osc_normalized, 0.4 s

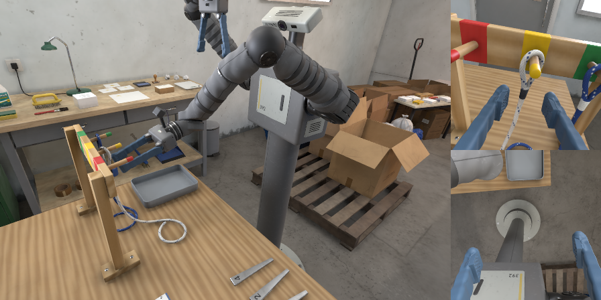R 327 -94 507, 0 0 -100, 17 -99 0, 124. L 709 34 238, 96 9 -28, 10 -100 0, 47. Camera 808 716 627, -49 -73 -48, -84 55 3

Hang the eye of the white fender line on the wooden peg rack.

[0.000, 0.000, 0.000, 0.000, 0.000, 0.000, -1.00, -0.025, -0.003, -0.001, 0.000, 0.000, 0.000, 0.19]
